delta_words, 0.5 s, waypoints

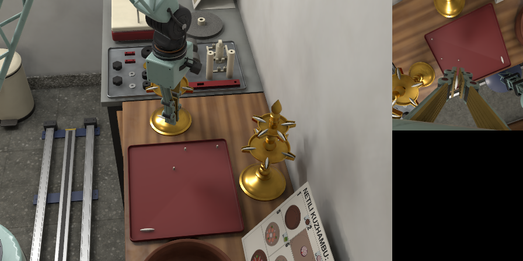R -53 1034 1010, 1 100 -1, -43 -1 -90, 6. Camera 1283, 1 74 68, 100 -2 0

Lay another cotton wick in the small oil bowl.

R right 30 up 94 away 131 tipnear 7 cw 22 tipright 9 open 1
